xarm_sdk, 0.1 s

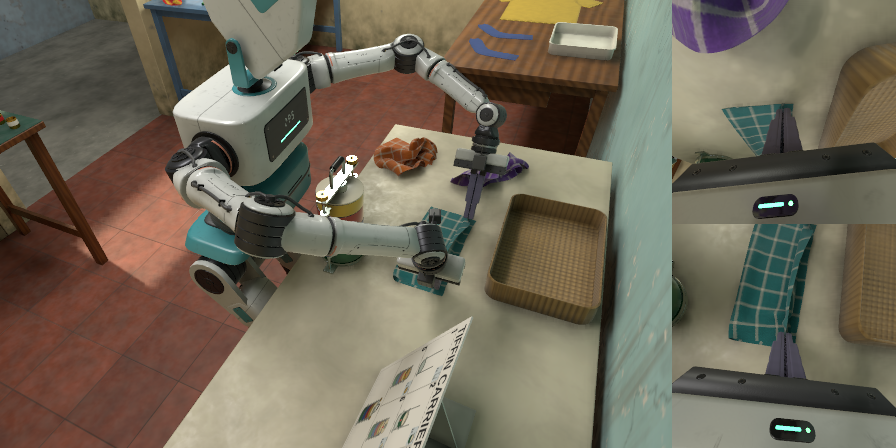R 542 -110 24, 1 45 -89, 100 -2 0, 2. L 568 156 25, -1 -50 -87, 100 -3 1, 2. Base. Camera 661 -837 855, -33 67 -66, 92 39 -6
right.set_servo_cartesian([542.1, -110.3, 24.0, 179.9, -26.8, 88.6])
right.set_gripper_position(12)
left.set_servo_cartesian([568.4, 155.7, 25.0, 179.4, 29.7, 88.0])
left.set_gripper_position(11)
base.move(0.0, 0.0, 0.0)

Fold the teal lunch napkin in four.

right.set_servo_cartesian([540.7, -110.2, 27.0, 180.0, -26.8, 88.6])
right.set_gripper_position(0)
left.set_servo_cartesian([567.0, 155.8, 28.0, 179.4, 29.7, 88.0])
left.set_gripper_position(0)
